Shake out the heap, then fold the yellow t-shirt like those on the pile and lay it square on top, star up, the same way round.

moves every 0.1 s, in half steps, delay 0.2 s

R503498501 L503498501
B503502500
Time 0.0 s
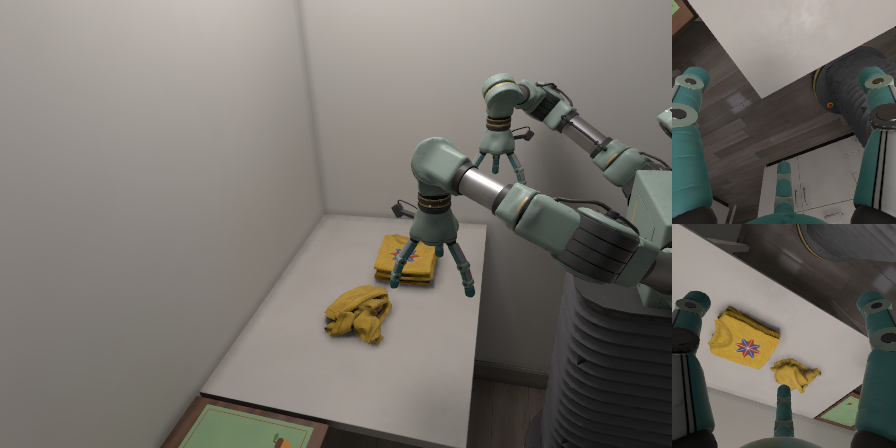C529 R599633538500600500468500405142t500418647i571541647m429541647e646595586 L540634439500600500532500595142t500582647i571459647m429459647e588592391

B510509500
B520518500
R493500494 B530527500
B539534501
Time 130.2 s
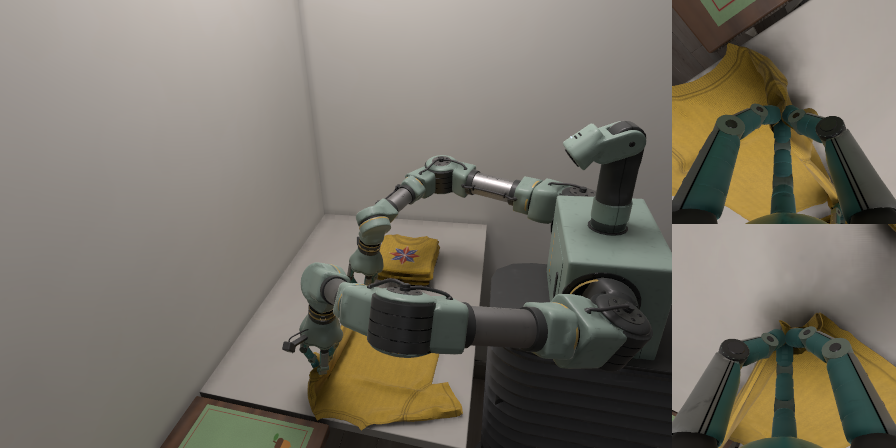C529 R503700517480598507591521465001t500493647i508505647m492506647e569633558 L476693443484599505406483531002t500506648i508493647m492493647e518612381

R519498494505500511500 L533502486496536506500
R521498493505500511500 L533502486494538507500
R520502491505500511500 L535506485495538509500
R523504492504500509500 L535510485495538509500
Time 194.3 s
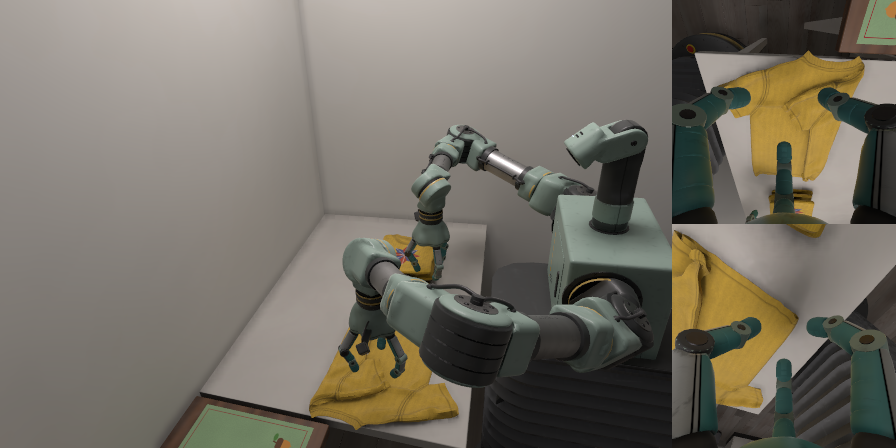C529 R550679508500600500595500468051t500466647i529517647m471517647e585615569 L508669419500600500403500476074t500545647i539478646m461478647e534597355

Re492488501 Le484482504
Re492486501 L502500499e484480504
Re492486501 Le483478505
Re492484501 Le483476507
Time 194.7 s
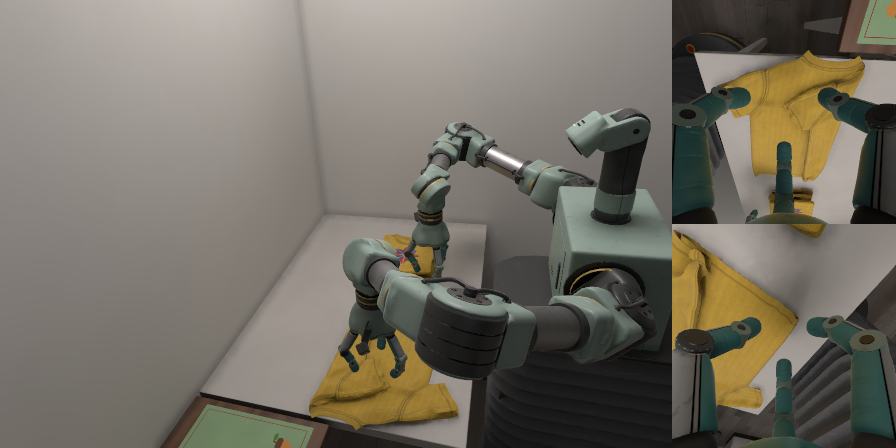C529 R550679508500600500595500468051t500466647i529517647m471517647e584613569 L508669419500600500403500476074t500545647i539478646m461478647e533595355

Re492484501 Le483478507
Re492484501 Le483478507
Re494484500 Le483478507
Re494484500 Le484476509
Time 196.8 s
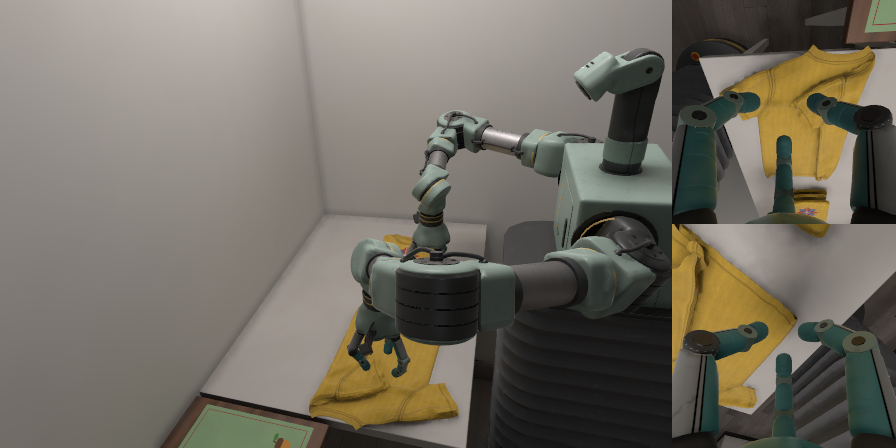C529 R551680507500600500597500475026t500477644i518510643m483510644e580605569 L512671420500600500401500487050t500532647i529483646m471483647e526583357

R508516492500476500500t500507498i490494496m510494496 L546524507500536500500t500496500i497501500m503502500e490516513
R509518492500474500500t500501500i499500500m500499500 L547526508500536500500i497501501m503502501
R509518492500474500500i502501501m497501501 L549528508500538500500t500501501i501500501m500500501
R509522492500474500500t500497501 L550530509500540500500t500488495i485509493m515509493
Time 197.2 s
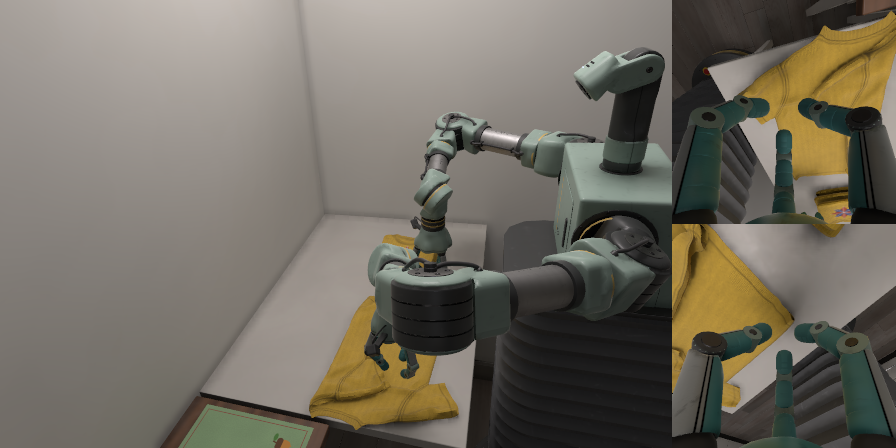C529 R552683506500600500599500489020t500480645i515509645m486509645e579605568 L519675421500600500400500508034t500524646i522487645m479488646e525587357

R508522492500474500500 L547532508501540502500t500499500i499501500m501500500
R508524492500474500500 L547534508500540500500t500495499i495503499m506503498e485528521
R509524490500474500500 L547536508500540500500t500506502i506496503m493496503e485540521
R511526489500474500500 L547536508500540500500t500504501
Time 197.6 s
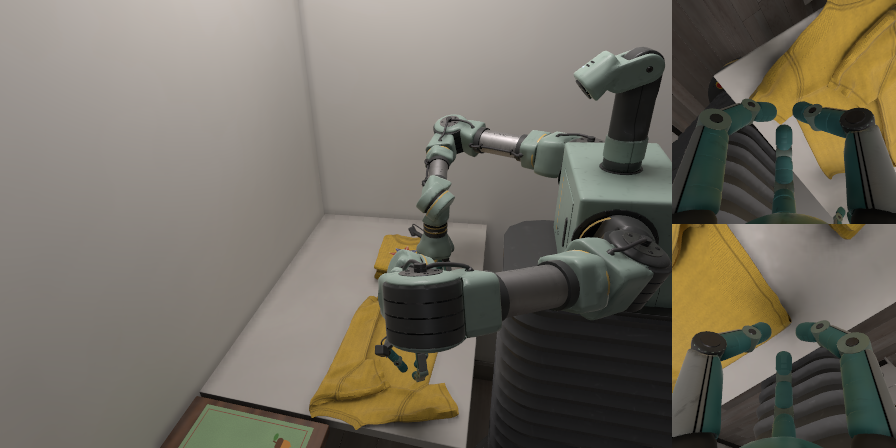C529 R553687504500600500600500505029t500477646i519511647m481511647e577607567 L527681423500600500405500531022t500520645i516491644m485491644e523589360

R511526489500474500500 L545536509500538500500
R509526492500474500500 L544536507500538500500i502499501
R509528492500474500500 L543538508500536500500
R508528492500474500500 L541538509501536502500
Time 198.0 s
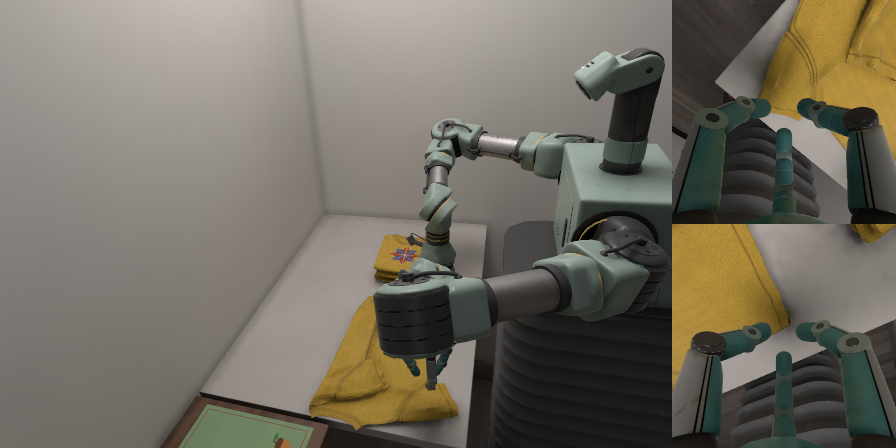C529 R554692502500600500598500520029t500477646i519511647m480511647e576609565 L534688424500600500415500552031t500524646i520488646m480488646e520595364

R508530492498476501500 L538540508500534500500e486538530
R509530492498478501500 L535540507500534500500e490550522
R510528493500480500500 L533538506500530500500
R508526492500482500500 L530534505500528500500
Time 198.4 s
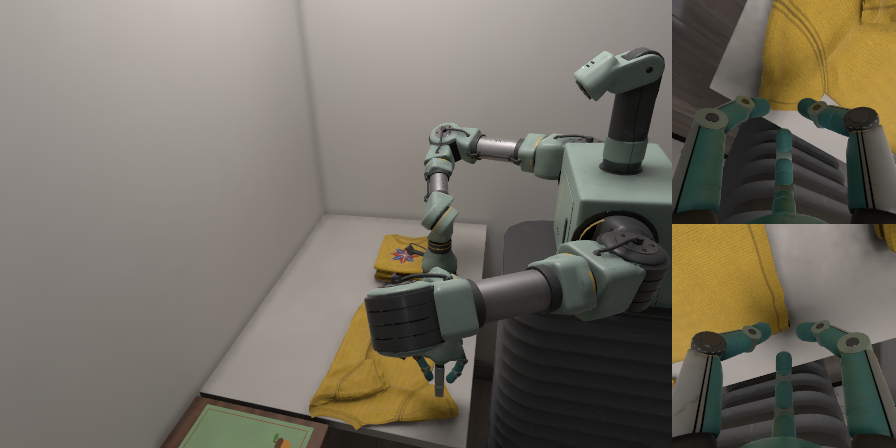C529 R555697501501600500594499535029t500477646i519511647m480511647e574612563 L541695426500600500428500569032t500524646i521488646m479488646e517600369

R507516495500488500500 L520522502500518500500
hold
R502500499
hold
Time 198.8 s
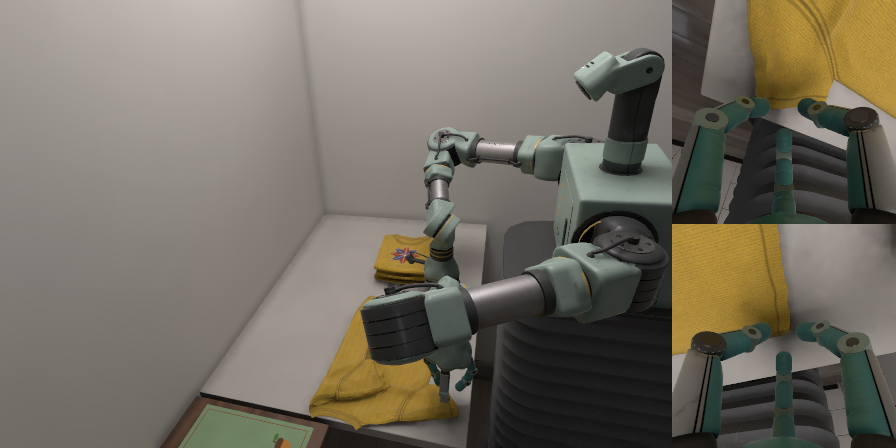C529 R556702500501600500590499544029t500477646i519511647m480511647e573615562 L545701427500600500439500579032t500524646i521488646m479488646e516607373

hold
R502506499 L504508498
R502516499 L504518500
R502524499 L506530500
R502528499 L504532500
R502528499 L506532500
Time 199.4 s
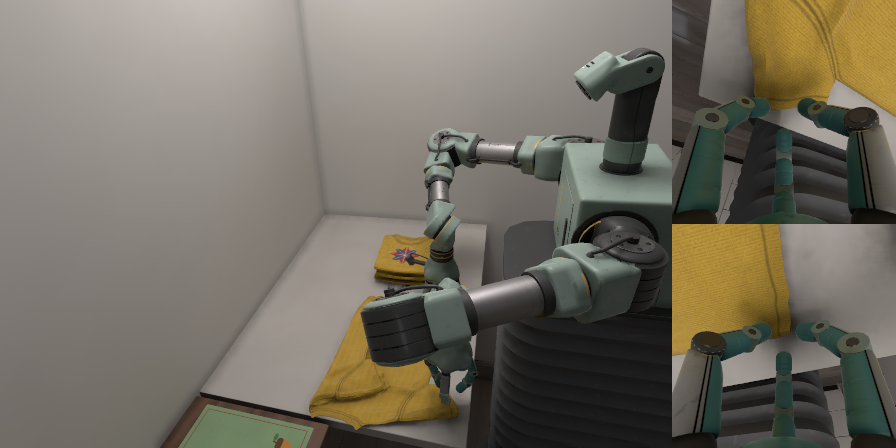C529 R556703500501600500590500544029t500477646i519511647m480511647e573616562 L546702426500600500439500579032t500524646i521488646m479488646e516609373

R502526499 L504528500
R502516499 L504518500
hold
hold
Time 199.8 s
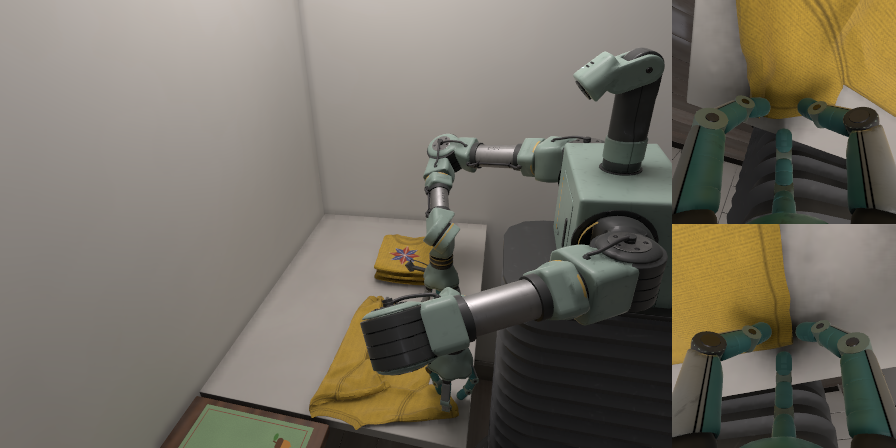C529 R556707500501600500590500544029t500477646i519511647m480511647e573620561 L546707427500600500439500579032t500524646i521488646m479488646e516614374

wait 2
R502498499 L504500500
R502500499
R502502499 L502502499
R502504499 L502502499
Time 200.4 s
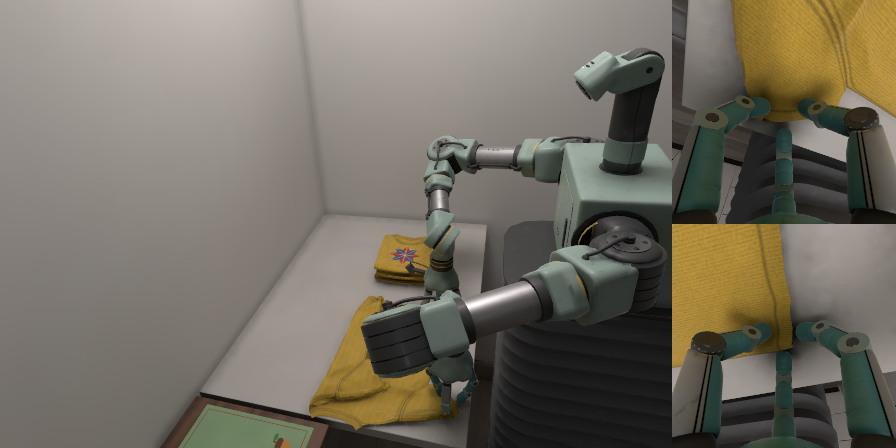C529 R556709500501600500590500544029t500477646i519511647m480511647e573621561 L546709427500600500439500579032t500524646i521488646m479488646e516615375

R502504499 L502504499
hold
R502502499 L502504499
Lt500500501
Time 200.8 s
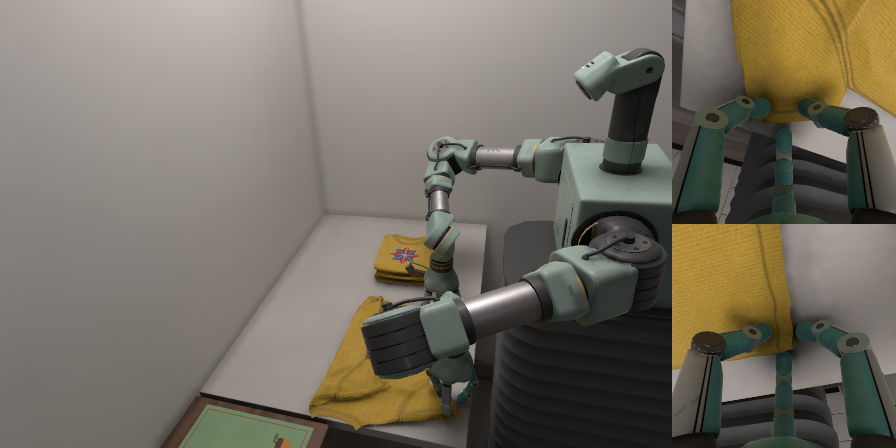C529 R556710500500600500590500544029t500477646i519511647m480511647e573621561 L546710427500600500439500579032t500524646i521488646m479488646e516615375

Rt500499501
R504502500
Li501500501
Lt500501500
Rt500498501 L502502499500500500500
Rt500503501i496498500m504498500 Lt500496500i498502501m503502500
Rt500504501 Li497502500
Rt500504500i495497500m505498500 Lt500496500i497502500m504502500
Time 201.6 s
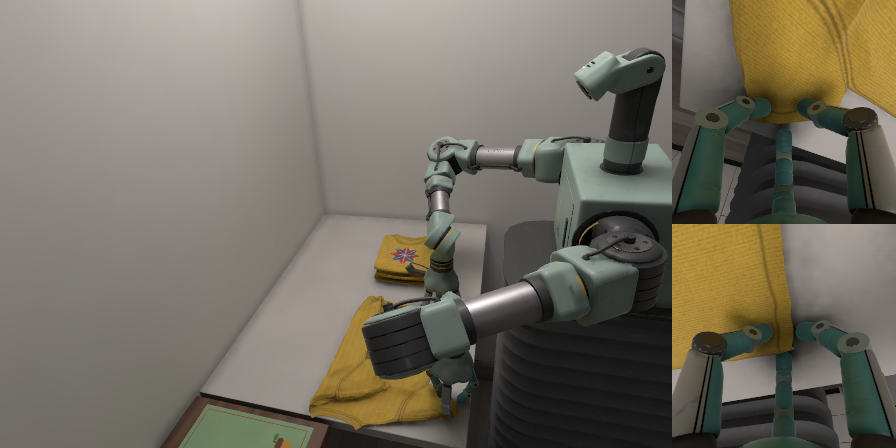C529 R556710500500600500590500544028t500478646i519511647m480511647e573621561 L546710427500600500439500579032t500524646i520488646m479488646e516616375

R504502500t500505500i495497500m505497500 Lt500495500i496502500m504502500
Rt500505500i495497500m504497500
Ri495497500m505497500 Lt500496500m504502500
Rt500504501i495497500m505497500 L504500498t500496500i497502500m504502500
